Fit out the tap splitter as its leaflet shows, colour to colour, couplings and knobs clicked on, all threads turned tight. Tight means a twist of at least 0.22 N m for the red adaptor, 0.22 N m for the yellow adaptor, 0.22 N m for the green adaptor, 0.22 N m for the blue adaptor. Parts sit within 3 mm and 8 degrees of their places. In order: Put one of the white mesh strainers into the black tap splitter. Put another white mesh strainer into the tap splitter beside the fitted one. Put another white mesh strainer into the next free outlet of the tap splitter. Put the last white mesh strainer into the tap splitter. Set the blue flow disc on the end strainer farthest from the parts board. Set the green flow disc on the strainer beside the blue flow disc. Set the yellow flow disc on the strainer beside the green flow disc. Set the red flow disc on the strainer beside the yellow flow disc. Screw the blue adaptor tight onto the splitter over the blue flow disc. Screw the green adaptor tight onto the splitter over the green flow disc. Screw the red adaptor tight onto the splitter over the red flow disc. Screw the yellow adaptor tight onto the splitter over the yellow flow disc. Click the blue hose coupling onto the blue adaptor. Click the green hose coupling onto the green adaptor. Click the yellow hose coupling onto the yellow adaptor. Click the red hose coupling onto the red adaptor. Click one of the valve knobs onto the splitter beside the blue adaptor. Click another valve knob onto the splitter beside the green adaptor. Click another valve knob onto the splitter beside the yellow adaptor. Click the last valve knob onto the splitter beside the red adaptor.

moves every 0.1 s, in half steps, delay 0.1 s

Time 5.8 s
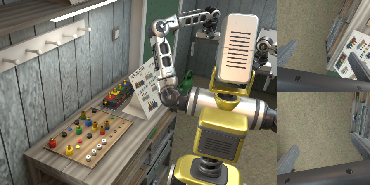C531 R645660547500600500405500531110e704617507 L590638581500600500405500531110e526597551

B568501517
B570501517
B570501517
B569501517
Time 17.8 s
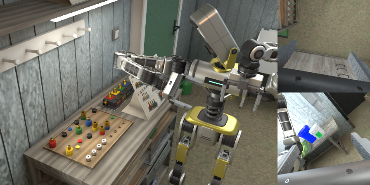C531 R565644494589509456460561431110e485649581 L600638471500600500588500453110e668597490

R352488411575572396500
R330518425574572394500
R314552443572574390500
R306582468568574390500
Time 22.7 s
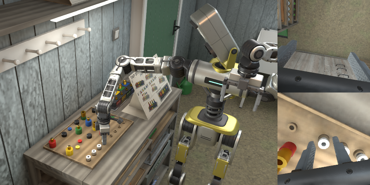C531 R467752543500600500520500402038e488666605 L600639471500600500588500453110e668597490

hold
hold
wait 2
R500476500
R500448500
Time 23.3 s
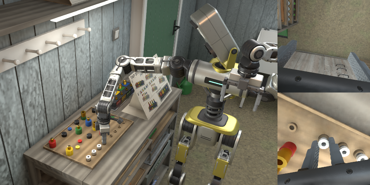C531 R467752543500600500520501402022e488666605 L600639471500600500588500453110e668597490

R500424504
R500416514
R499436540500502498500
R497466570500508498500
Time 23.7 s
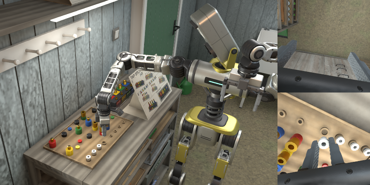C531 R467737545499600500520500402022e489661610 L600639471500600500588500453110e668597490

R497486592500516500500
R497492602500524500500e539462575
R497494608500532500500e547466574
R497494608500536500500e548466564
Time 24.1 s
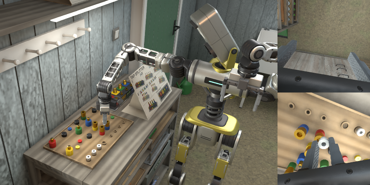C531 R466732560500600500511500401022e496653624 L600639471500600500588500453110e668597490

R497494608500536498500
R497494606500536498500
R497494606502536500500
R497494608502536500500
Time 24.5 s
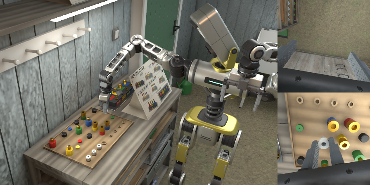C531 R465731584500600500485500401022e507645638 L600639471500600500588500453110e668597490

R497494608500532500500e552484539
R497494608500524500500
R497494606500514500500
R497494606
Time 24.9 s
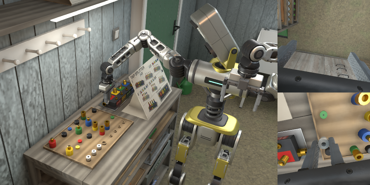C531 R464729611500600500459500409022e518641646 L600639471500600500588500453110e668597490

R501494607
R507492608502500500500
R515492607
R523494604
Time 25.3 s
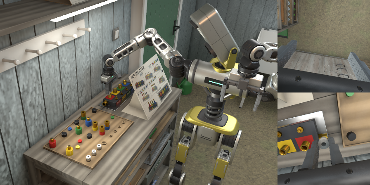C531 R465728635500600500456500410022e527639651 L600638471500600500588500453110e668597490

R532494603
R538494601
R542494600
R542494598
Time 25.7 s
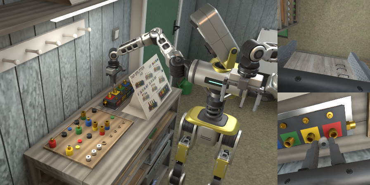C531 R471726657500600500456500410022e536640655 L600638471500600500588500453110e668597490

R544494598
R544494598
R544492598
R543494594
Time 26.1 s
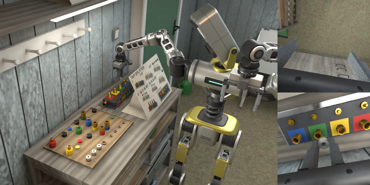C531 R481725679500600500456500410022e544643658 L600639471500600500588500453110e668597490

R535496577
R525496556
R512498530
hold
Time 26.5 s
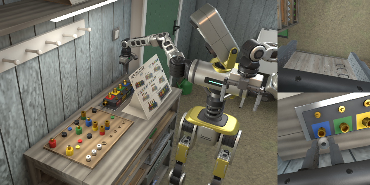C531 R489724696500600500456500410022e547647659 L600638471500600500588500453110e669597490

R500500500
hold
R500504500
R494522499
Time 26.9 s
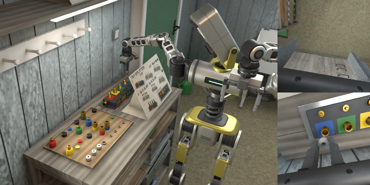C531 R489724698500600501457501410022e547648659 L600639471500600500588500453110e668597490

R490542499
R492550499
R498548502
R500538500
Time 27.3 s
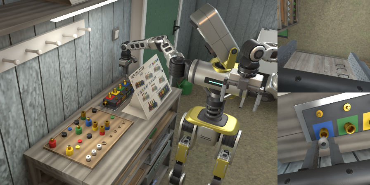C531 R488730697500600500456500410022e544653659 L600639471500600500588500453110e668597490

R500526500
R500520500
R500518500
R500516500
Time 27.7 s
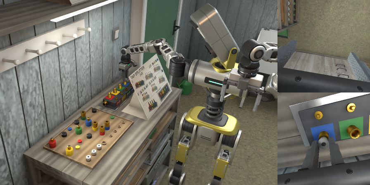C531 R488738697500600501456501410022e543657658 L600638471500600500588500453110e669597490

R500512500
hold
hold
R500500500498500500512
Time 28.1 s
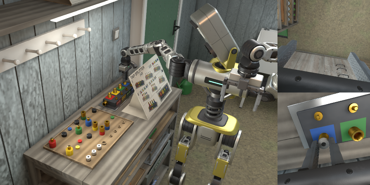C531 R488741697500600501456501410022e543659658 L600639471500600500588500453110e668597490

hold
hold
hold
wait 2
R499478496500500500504
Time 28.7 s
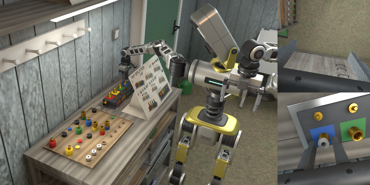C531 R488741697500600500456500410034e542659658 L600639471500600500588500453110e668597490

R495460489
R486464466
R473478440
R462492419
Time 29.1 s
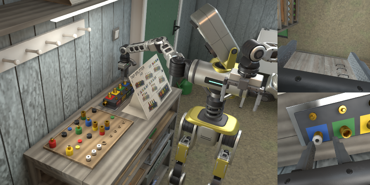C531 R486734692500600500456500410038e544654659 L600639471500600500588500453110e668597490

R457502406e483472494
R456504402
R458506402
R456506402
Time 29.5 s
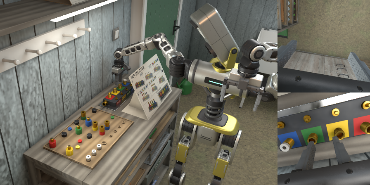C531 R476734672500600500456500410038e541648658 L600638471500600500588500453110e668597490

R456504402
R460504402
R462504401
R468504397
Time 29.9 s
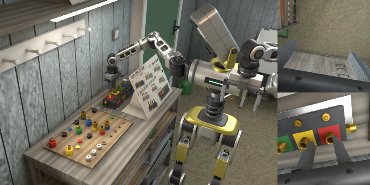C531 R467735650500600500456500410038e532646654 L600639471500600500588500453110e669597490

R475504396
R483504395
R491506394
R495506393
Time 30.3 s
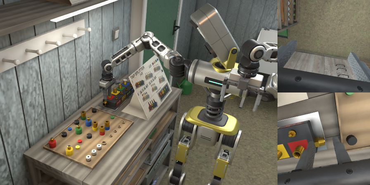C531 R463736627500600500456500410038e522645649 L600639471500600500588500453110e669597490

R497504393500502500500e459510473
R499504393500512500500e461516473
R497504393500520502500
R497504393500524500500
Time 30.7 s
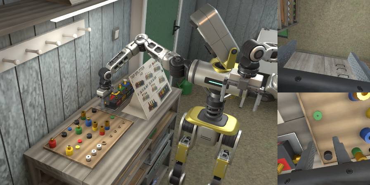C531 R462737603500600500451500413038e513647643 L600638471500600500588500453110e668597490

R499506393500528500500
R499504393500532500500
R499504393498534500500
R497504393498534500500
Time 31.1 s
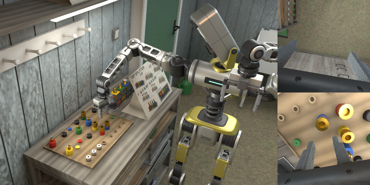C531 R462738579500600500434500425038e502651633 L600638471500600500588500453110e668597490

R499504393500532500500
R499506393500530500500
R497506393500528502500
R497504393500522502500
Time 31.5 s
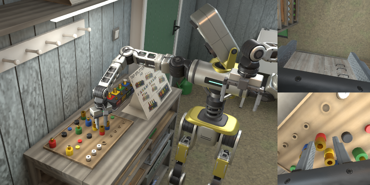C531 R462739559500600500419501441038e492657618 L600638471500600500588500453110e668597490

R499504397500514500500
R499502413498508500500e483514429
R500502437
R500500468
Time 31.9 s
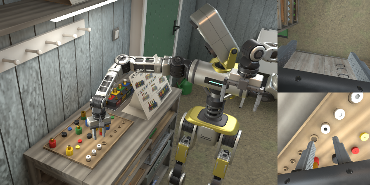C531 R461740535500600500413500451038e487663600 L600639471500600500588500453110e668597490

hold
hold
R500530502
R500558500
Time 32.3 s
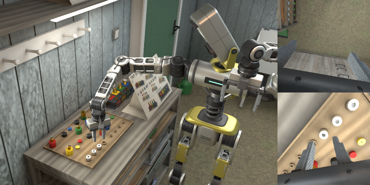C531 R461740533500600500413500451038e486663597 L600638471500600500588500453110e668597490

R500554500
R500534500
R500518500
R498510502
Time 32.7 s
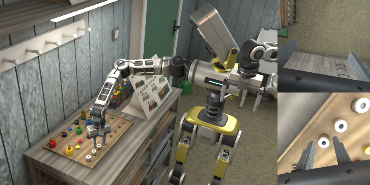C531 R461751532500600500413500451038e486666594 L600638471500600500588500453110e668597490

hold
R502502500
R502500498500500500479
hold
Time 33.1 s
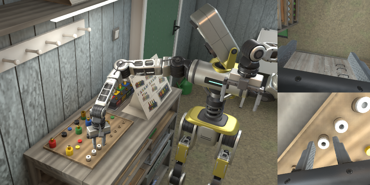C531 R461752533500600500413500451038e486667594 L600639471500600500588500453110e668597490

hold
hold
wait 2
R500474500
R500446502
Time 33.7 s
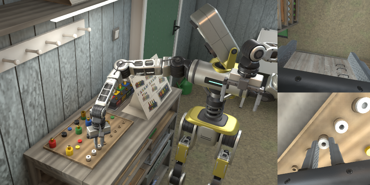C531 R462751533500600500413500451022e486667594 L600639471500600500588500453110e668597490

R499424506
R500418514
R501440544502496500500
R501470575502490500500
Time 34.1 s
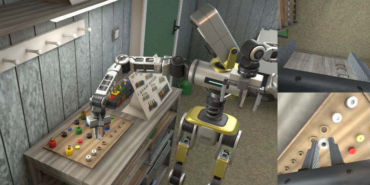C531 R461735535500600499413499451022e486662599 L600639471500600500588500453110e668597490

R500490597500482500500
R501496607500474498500
R502498611500468498500
R502500611500464500500
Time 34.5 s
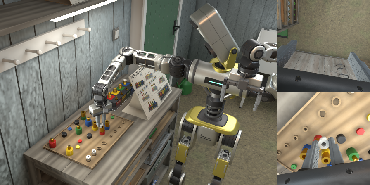C531 R461733557500600500422500438022e491657616 L600638471500600500588500453110e668597490

R502500611500462500500e547480576
R502498611500464500500
R500498611500466498500
R500500611502468498500
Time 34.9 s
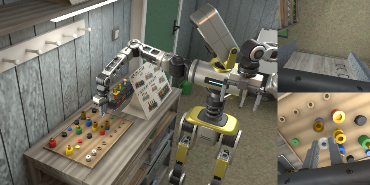C531 R462732581500600499442499419021e502652633 L600638471500600500588500453110e668597490

R500500611502476500500
R502498611500484500500
R502498611500490500500e552488539
R500498611e550492534
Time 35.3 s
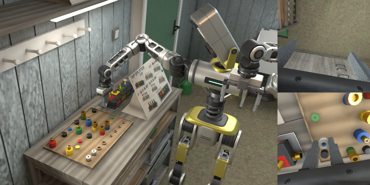C531 R462732606500600500456500410021e513647644 L600639471500600500588500453110e668597490

R502498611502500500500e547498530
R504498611
R509500610
R515498609
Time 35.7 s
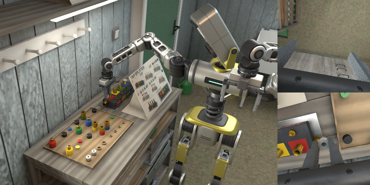C531 R463732627500600500456500410021e524646651 L600638471500600500588500453110e668597490

R525498606
R531498605
R537498605
R540498604
